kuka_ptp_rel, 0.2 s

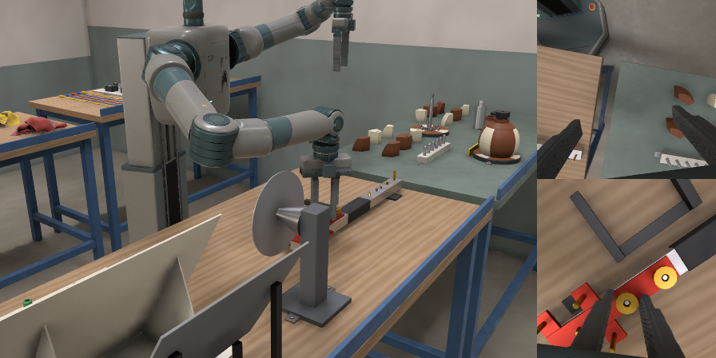R joints 69 50 -80 113 -105 90 -56, 542 -268 60, 0 0 -100, 89 46 0, 38. L joints 112 68 -83 121 -68 109 -123, 447 377 370, 0 0 -100, 0 100 0, 128. Torso joints 767. Base. Camera 830 -1605 648, -30 89 -33, 95 31 -1

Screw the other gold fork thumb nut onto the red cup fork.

R: PTP_REL {A1 1.04, A2 0.15, A3 -1.38, A4 -0.11, A5 0.36, A6 -0.96, A7 -23.94}
